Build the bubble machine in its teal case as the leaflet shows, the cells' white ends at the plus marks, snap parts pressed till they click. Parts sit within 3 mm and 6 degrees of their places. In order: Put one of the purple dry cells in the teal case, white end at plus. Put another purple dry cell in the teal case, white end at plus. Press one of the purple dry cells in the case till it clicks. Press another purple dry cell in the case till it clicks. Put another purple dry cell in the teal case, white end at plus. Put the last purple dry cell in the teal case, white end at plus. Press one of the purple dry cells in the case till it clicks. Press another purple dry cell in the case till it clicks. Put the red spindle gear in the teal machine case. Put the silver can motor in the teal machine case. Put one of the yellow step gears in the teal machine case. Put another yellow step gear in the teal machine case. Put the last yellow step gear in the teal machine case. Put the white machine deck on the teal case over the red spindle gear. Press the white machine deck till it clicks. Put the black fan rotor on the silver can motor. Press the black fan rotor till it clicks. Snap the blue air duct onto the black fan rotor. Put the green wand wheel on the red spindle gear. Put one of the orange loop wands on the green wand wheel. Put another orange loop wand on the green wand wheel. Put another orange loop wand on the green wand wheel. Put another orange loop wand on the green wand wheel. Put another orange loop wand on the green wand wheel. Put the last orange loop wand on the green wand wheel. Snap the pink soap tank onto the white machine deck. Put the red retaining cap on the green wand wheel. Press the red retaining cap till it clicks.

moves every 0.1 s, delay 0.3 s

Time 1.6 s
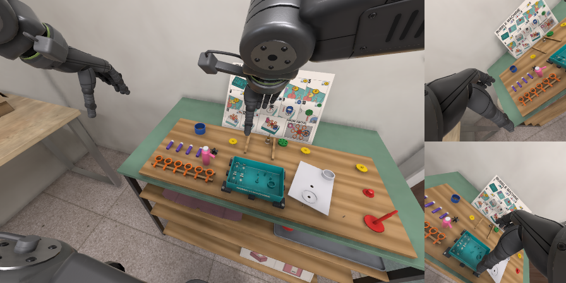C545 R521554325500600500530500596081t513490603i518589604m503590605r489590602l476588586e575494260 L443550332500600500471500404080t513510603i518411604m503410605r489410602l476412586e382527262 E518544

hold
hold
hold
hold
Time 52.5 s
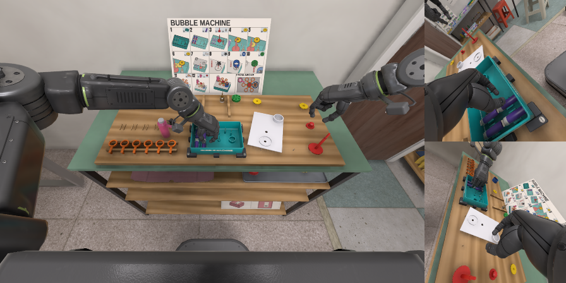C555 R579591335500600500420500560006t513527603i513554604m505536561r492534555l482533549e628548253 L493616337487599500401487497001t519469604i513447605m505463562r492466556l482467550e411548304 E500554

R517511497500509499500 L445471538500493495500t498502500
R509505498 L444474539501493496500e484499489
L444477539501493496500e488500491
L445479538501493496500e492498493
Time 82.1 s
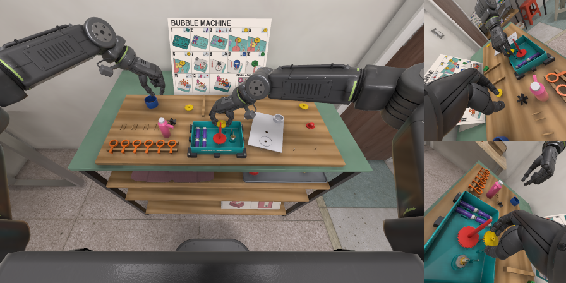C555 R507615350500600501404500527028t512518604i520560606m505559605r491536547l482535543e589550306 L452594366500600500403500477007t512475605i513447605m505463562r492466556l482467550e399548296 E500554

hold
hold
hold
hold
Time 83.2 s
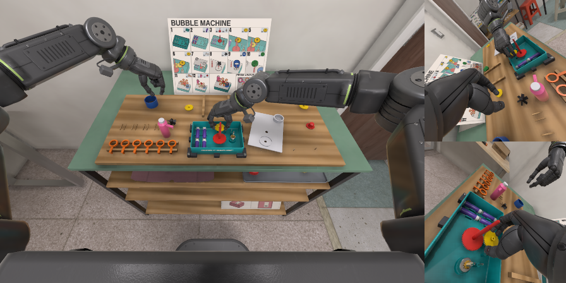C555 R506617349500600500403500525028t513518604i520559605m505559605r491536547l482535543e589551306 L452594366500600500403500477007t512475605i513447605m505463562r492466556l482467550e399548295 E500554

R500504499
R500505499
R500505499
hold
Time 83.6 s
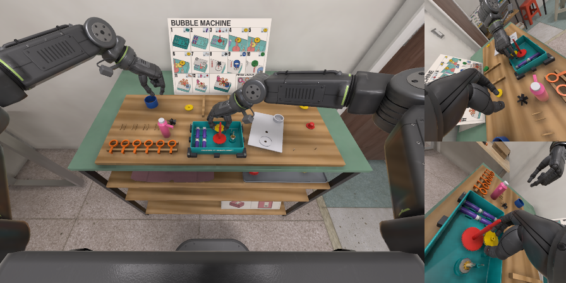C555 R506618349500600500403500525028t513518604i520559605m505559605r491536547l482535543e588552307 L452594366500600500403500477007t512475605i513447605m505463562r492466556l482467550e399548295 E500554

hold
hold
hold
R501505498500500501500
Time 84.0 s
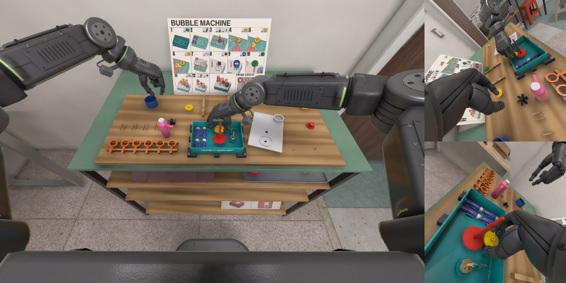C555 R506619349500600500403500525028t513518604i520559605m505559605r491536547l482535543e588553307 L452594366500600500403500477007t512475605i513447605m505463562r492466556l482467550e399548295 E500554

R501509499500500502500
R501509499
hold
hold
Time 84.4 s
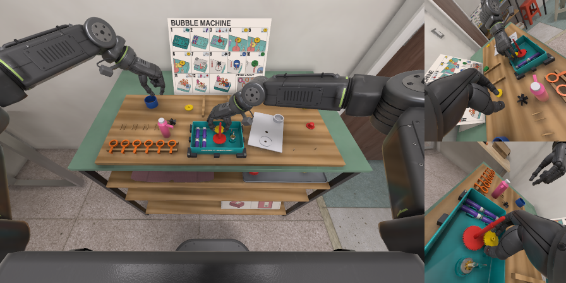C555 R506621349499600500403499525028t513518604i520559605m505559605r491536547l482535543e588554307 L452594366500600500403500477007t512475605i513447605m505463562r492466556l482467550e399548295 E500554

hold
hold
Lt500501500i500498501m500500501
Lt500508502i500489502m499499510
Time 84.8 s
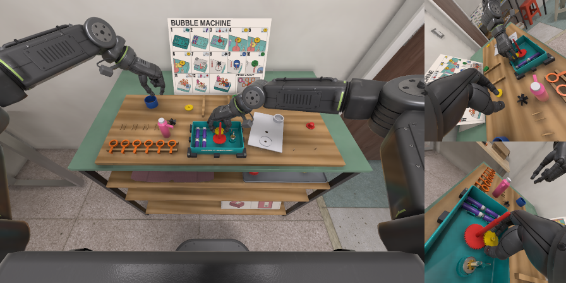C555 R506622349498600500403498525028t513518604i520559605m505559605r491536547l482535543e588555307 L452594366500600500403500477007t512475605i513447605m505463562r492466556l482467550e399548295 E500554

Lt500520501i503477501m499490527
Lt500529499i506473499m499467539
Lt500527497i505476497m500449531
Li504486497m501461514
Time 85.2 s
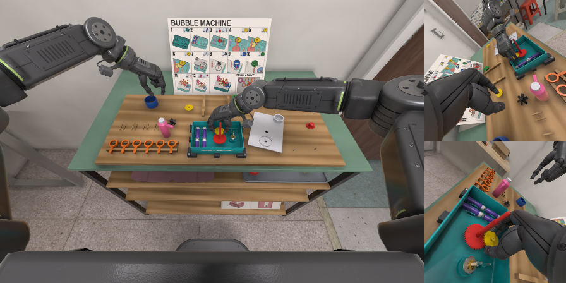C555 R506622349498600500403498525028t513518604i520559605m505559605r491536547l482535543e588555307 L452594366500600500403500477022t512484606i513435607m504463575r492466556l482467550e399548295 E500554

Lm501477501
Lm501492499
Li501497499
hold
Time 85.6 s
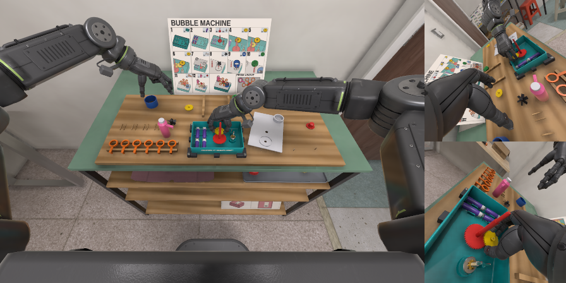C555 R506622349498600500403498525028t513518604i520559605m505559605r491536547l482535543e588555307 L452594366500600500403500477080t512510603i519413605m505414605r492466556l482467550e399548295 E500554

hold
Rt500506499i499497499m500497499 L506506503500497500500t500495501i500505500m500506500
R500500499t500499500i500499500m500499500 L512514509500493500500t500490501i500512501m500512500
Ri500501500m500501500 L521525516500487500500t500486501i500511500m500512500
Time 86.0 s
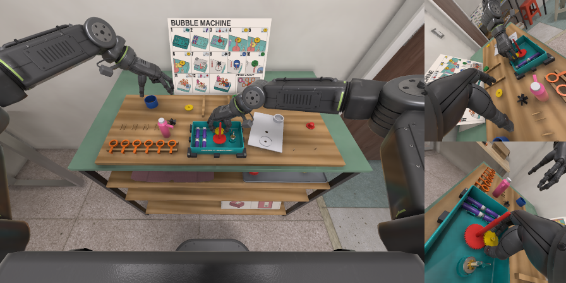C555 R506622349498600500403498525028t513518604i520559605m505559605r491536547l482535543e588555307 L452594366500600500403500477080t512510603i520412605m505411605r492466556l482467550e399548295 E500554

Rt500499500i500502500m500502500 L528532522500482500500t500489500m500506500
Rt500499500i500503500m500503500 L533537525500479500500t500496500i500500499m500505500
R501498498t500498500i500503500m500503500 L536540527501478500500t500499500i501500500m500502500
R501487498t500496500i500505500m500505500r500500501l500499502 L536540527501478500500t500494500i500504500m500505500r500500499l500500499e536512521
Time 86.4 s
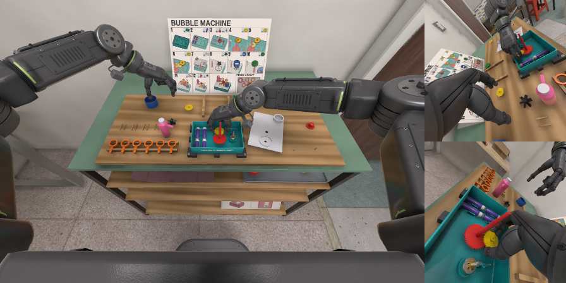C555 R506622350498600500403498525032t513516604i520561605m505560605r491536547l482535543e588555307 L457601371500600499406500466060t512497605i520425606m505423605r492466556l482467550e403550299 E500554

R503475499t500497500r500498505 L534538526501479500500t500498500i500502500m500502500l501500500
R513467502l501498505 L528530521501483500500t500496500i500502500m500502500
R526466506r500499503l500500503e517488490 L521521515502487500500t500502500m500499500
R543470510r500500502l500500503e524491485 L512512508
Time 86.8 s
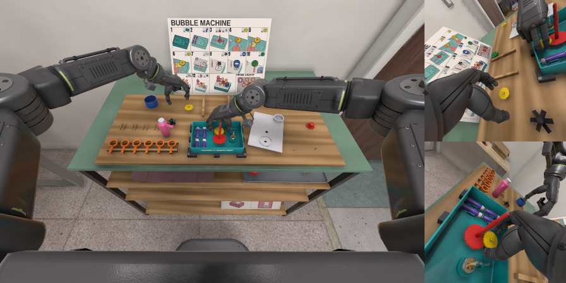C555 R506619349498600500403498525040t513513604i520566605m505565605r491535549l481534545e589553306 L468614380500600499417500444053t512493605i520427605m505427605r492466555l482467550e413554305 E500554

R555474513r500500502e528494481
R563478515500500499500
R566479516r500500502
R567480516500501499500l501500501 Lm500501500
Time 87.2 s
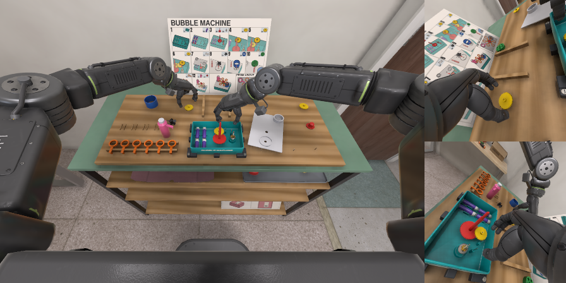C555 R517609352498600500403498525041t513512604i520566605m505566605r492534553l481534548e596550302 L474620384501600500424500435054t512494605i520427605m505426605r492466555l483467550e419556308 E500554

R567480516
R567480516r500500501e515499486
R567481516500500499500l500499501e510495490
R566481516
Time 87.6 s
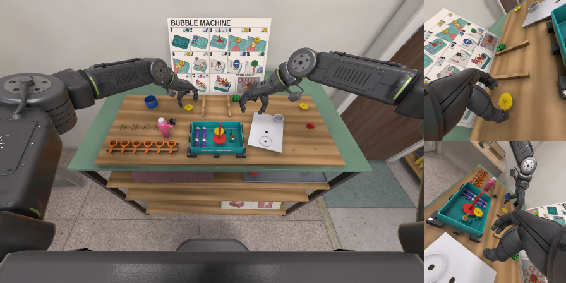C555 R539602358498600500403498526041t513512604i520566605m505566605r492534555l482534549e605550294 L474620385500600500424501435054t512494605i520427605m505427605r492466555l483467550e419556308 E500554

R563482515
R552484513
R538488509
R522493505500501498500
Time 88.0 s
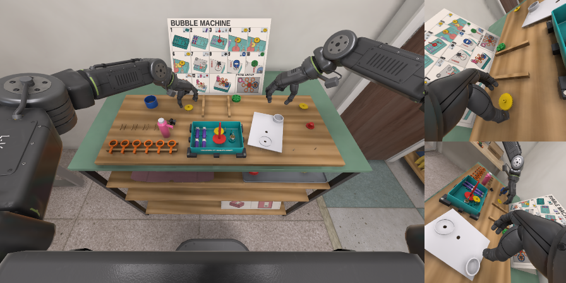C555 R561596364499600500403499526041t513512604i520566605m505566605r492534556l482533550e609549291 L474620385500600500424501435054t512494605i520427605m505427605r492466555l483467550e419556308 E500554

hold
hold
hold
hold
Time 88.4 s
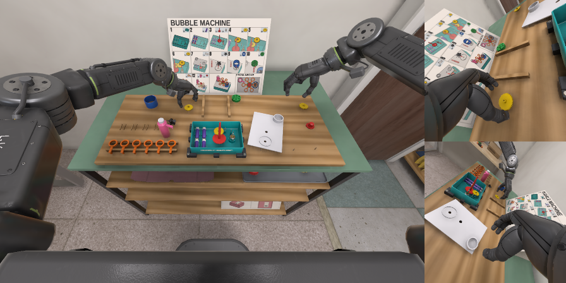C555 R571593367499600500403499526041t513512604i520566605m505566605r492534556l482533550e609549291 L474620385500600500424501435054t512494605i520427605m505427605r492466555l483467550e419556308 E500554

hold
hold
R499500499
R498500499
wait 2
R499499499
hold
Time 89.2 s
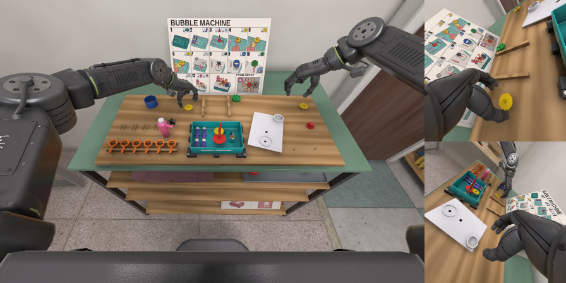C555 R571594367500600500404500526041t513512604i520566605m505566605r492534556l482533550e609549291 L474620385500600500424501435054t512494605i520427605m505427605r492466555l483467550e419556308 E500554

hold
L499507498t500495500i500505500m500505500
L499514498
L499518498i500504500m500505500
L499516498t500496500i500505500m500505500
L500510498t500496500i500505500m500505500
Lt500496500i500505500m500505500
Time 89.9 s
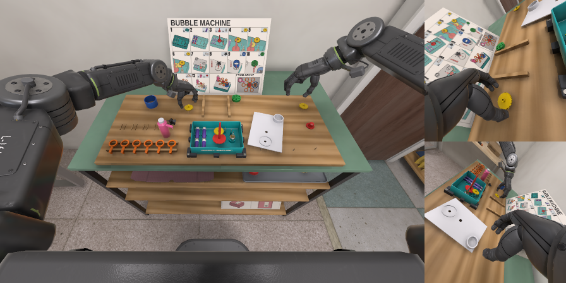C555 R571594367500600500404500526041t513512604i520566605m505566605r492534556l482533550e609549291 L473623384500600500424500435046t512490605i520432605m505431605r492466555l483467550e419559308 E500554

Lt500496500i500505500m500505500
Lt500496500i500506500m500505500
Lt500496500i500506500m500505500
Lt500495500i500506500m500505500
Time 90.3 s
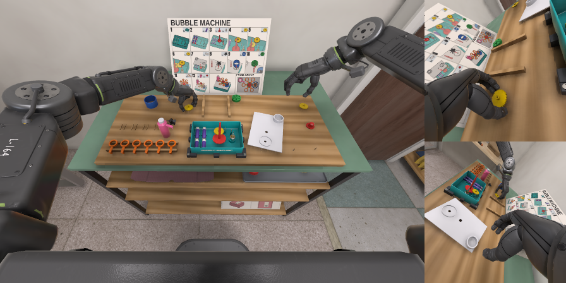C555 R571594367500600500404500526041t513512604i520566605m505566605r492534556l482533550e609549291 L474626384500600500424501435036t512486605i520437606m505437605r492466555l483467550e420560308 E500554

Lt500498500i500501500m500501500
Lt501493499i499503499m500502499l500500499
Lt501488497i499504498m500504498r500500498l500500498
L499498498t501486497i499506498m500505498
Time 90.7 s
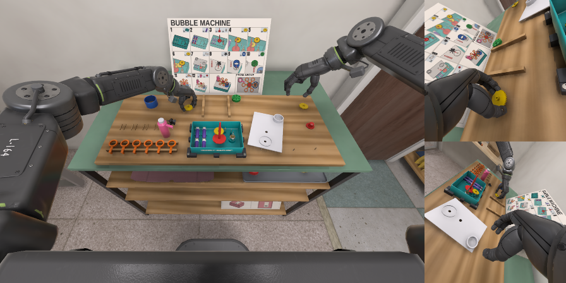C555 R571594367500600500404500526041t513512604i520566605m505566605r492534556l482533550e609549291 L474626384500600500424501435030t512484605i520442606m505441606r492466555l483467550e420560308 E500554

L501491497t501486497i499507498m500507498r500500497l500500498
L504483494500502500500t501487498l500500498
L514476485500505500500r500500498
L525473475500509500500r500500498l500500498e497481500
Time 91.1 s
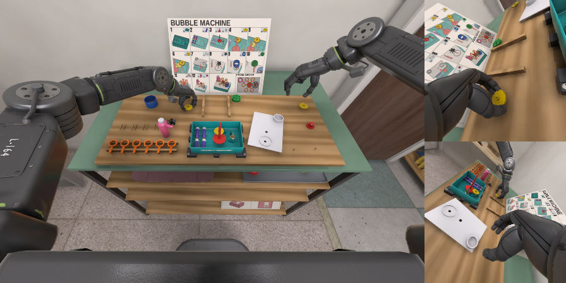C555 R571594367500600500404500526041t513512604i520566605m505566605r492534556l482533550e609549291 L474626384500600500424501435028t513483604i520442605m505441605r492466553l482467548e420560308 E500554

L534471467500513500500e499478501
L540471462499515500500r500500498l500499498
L542472460499516500500
L544475458499516500500r499499498l500499498
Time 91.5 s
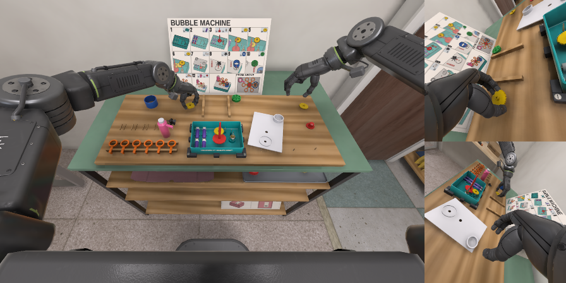C555 R571594367500600500404500526041t513512604i520566605m505566605r492534556l482533550e609549291 L479619379500600501420501440028t513483605i520443605m505442605r492466551l482467546e418554308 E500554

L545483457500516500500
L546492456500516500500e516492505
L544505458500516500500
L540516462499515500500t500487497r500499499l500499499
